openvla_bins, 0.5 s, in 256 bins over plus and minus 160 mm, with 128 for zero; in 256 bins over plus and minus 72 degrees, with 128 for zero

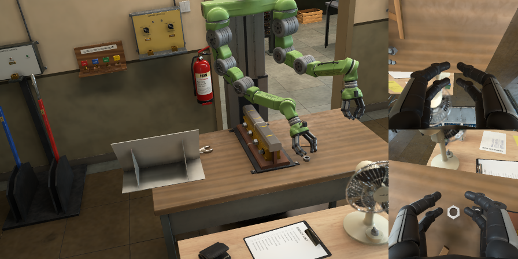R 573 109 1819, 34 91 -25, -92 27 -28, 44, tips 19 -30 146, 18 30 146, -18 30 147, -18 -30 147. L 811 -66 1835, 16 97 16, 98 -17 9, 11, tips 18 14 147, 18 -14 147, -18 -14 147, -18 14 147. Base. Camera 1099, -12 -87 -48

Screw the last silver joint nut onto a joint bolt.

131 147 138 128 129 128 89 128 128 128 128 128 128 128 128 128 128 128 128 128 128 128 128 128 128 23 128 128 128 128 128 128 128 128 128 128 128 128 128 128 128
